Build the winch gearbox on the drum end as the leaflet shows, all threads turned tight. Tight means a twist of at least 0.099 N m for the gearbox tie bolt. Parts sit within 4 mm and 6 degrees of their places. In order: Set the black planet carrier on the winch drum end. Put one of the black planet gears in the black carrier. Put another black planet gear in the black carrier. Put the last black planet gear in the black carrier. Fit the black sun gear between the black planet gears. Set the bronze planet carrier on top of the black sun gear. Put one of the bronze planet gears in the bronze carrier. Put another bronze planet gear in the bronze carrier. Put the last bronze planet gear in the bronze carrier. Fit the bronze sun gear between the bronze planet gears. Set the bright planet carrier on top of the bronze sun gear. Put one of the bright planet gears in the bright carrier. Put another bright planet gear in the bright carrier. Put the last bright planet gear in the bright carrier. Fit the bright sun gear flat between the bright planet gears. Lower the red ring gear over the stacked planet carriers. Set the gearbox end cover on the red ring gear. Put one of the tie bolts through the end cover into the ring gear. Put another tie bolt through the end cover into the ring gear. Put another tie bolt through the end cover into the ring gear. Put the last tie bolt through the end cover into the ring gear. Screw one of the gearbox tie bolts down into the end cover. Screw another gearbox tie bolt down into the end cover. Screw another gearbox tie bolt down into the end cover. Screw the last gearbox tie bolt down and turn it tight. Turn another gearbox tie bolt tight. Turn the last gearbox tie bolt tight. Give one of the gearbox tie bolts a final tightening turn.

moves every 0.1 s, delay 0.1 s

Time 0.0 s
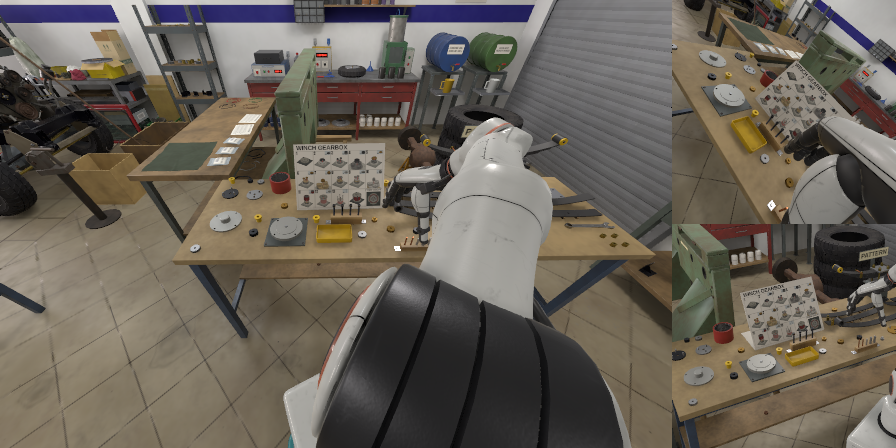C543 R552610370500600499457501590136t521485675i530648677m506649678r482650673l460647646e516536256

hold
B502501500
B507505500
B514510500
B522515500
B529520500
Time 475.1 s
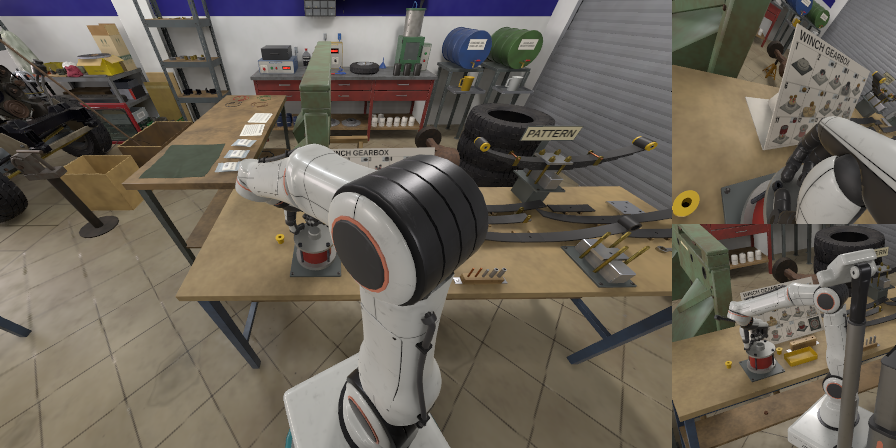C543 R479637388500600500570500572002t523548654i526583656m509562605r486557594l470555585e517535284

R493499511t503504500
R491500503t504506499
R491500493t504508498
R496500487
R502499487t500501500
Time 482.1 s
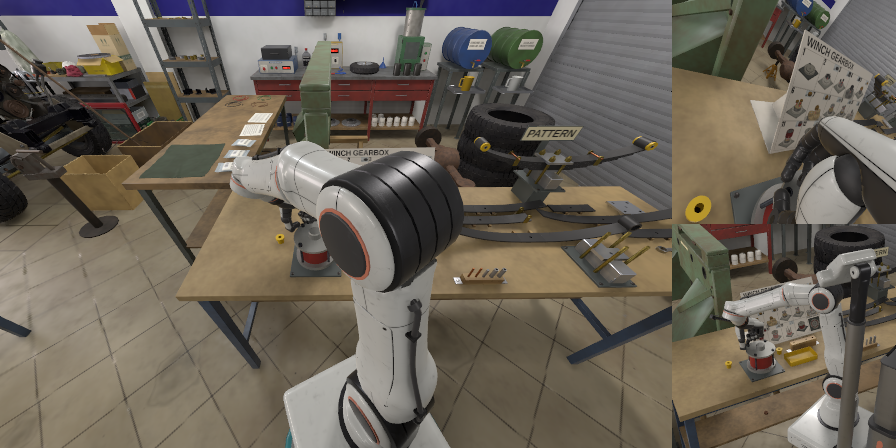C543 R475637391500600500570500572002t525549655i526583657m509562605r486557594l470555585e515536287

R507499488
R509500488i500498498
R510501496t499499500i500496498
R510500507
R506500513
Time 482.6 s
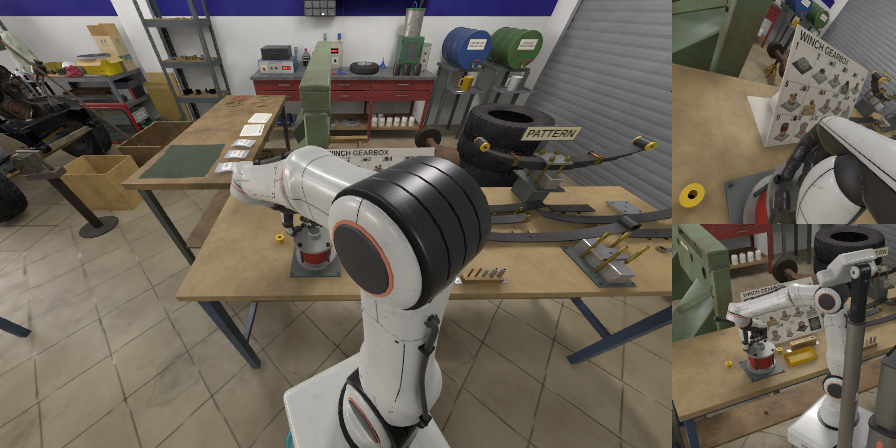C543 R477637386500600500570500572001t524550655i525584657m509562605r486557594l470555585e518535283

R500500512i500500501
R495499511
R493499510t504503499
R491500503t505506498i500500499
R492500493t504507498i500500499
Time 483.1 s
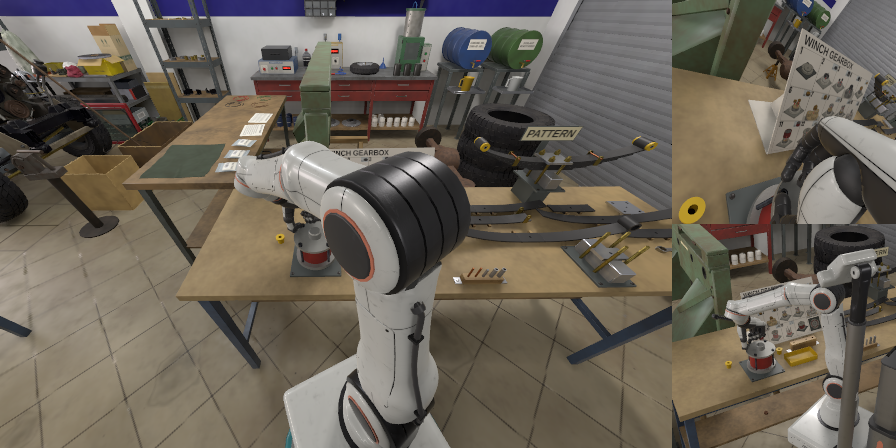C543 R477637391500600500570500572006t523545656i525584657m509562605r486557594l470555585e516535287

R496500487
R502499486t499500500
R506499487
R508500489i500497499
R510500498t499499501i500495499
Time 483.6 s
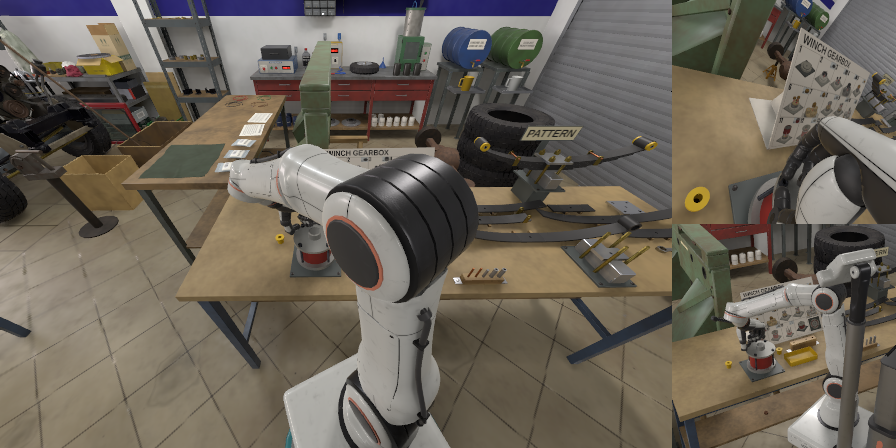C543 R476637386500600500570500572002t525551654i525587657m509562605r486557594l470555585e517535284

R510500508
R506500513
R500500512i500500499
R495499511t501501499i500501500
R493500510t503504498
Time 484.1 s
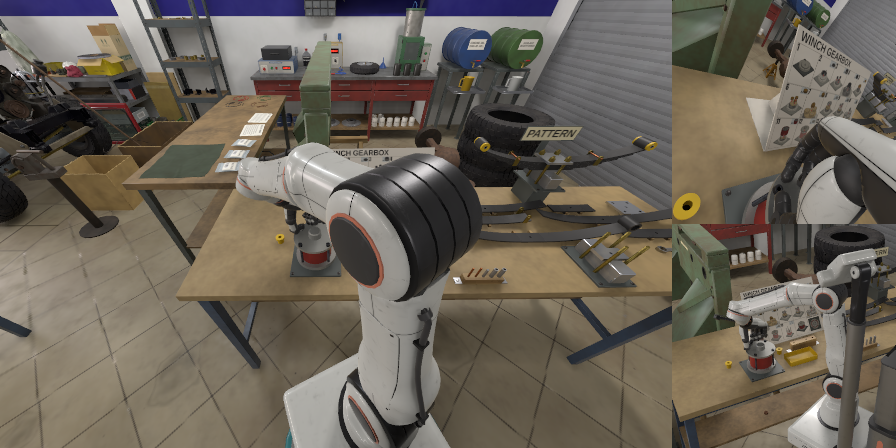C543 R478637390500600499570500572004t521547656i526583656m509562605r486557594l470555585e517535285

R491500502t504506498
R492500493t504507498
R496499487
R502499486t499500500
R506499487
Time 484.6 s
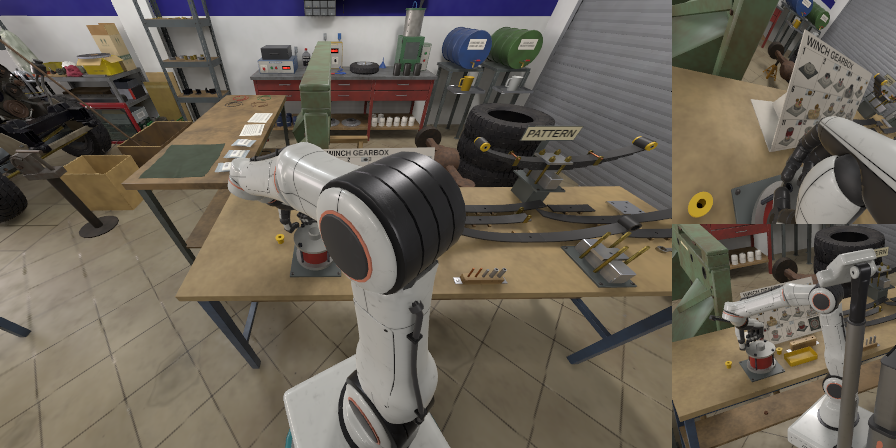C543 R474637389500600500570500572001t526551654i525585657m509562605r486557594l470555585e515535286

R507500488
R505501492i500495498
Rt500499500
Ri500496499
hold
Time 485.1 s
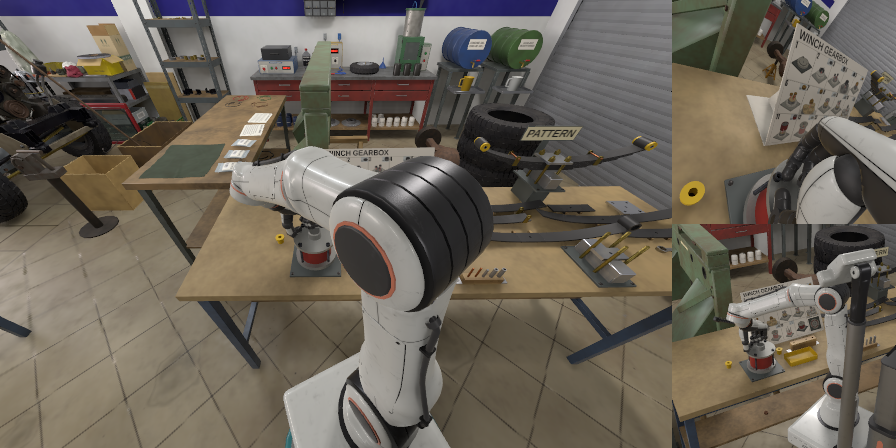C543 R477637385500600500570500572001t524550654i525585657m509562605r486557594l470555585e518535283

Ri500496499
R501500502
R506500507
R508500511
R504499513i500499500
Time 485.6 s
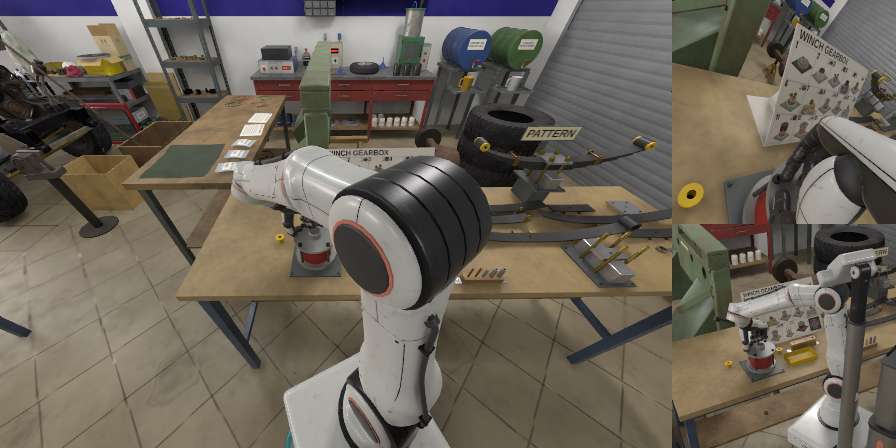C543 R477637385500600500570500571001t524550654i525583656m509562605r486557594l470555585e518535283

R498499512i500501500
R494499512i500502501
R493500508t503505499
R491500499
R493500490t503507498
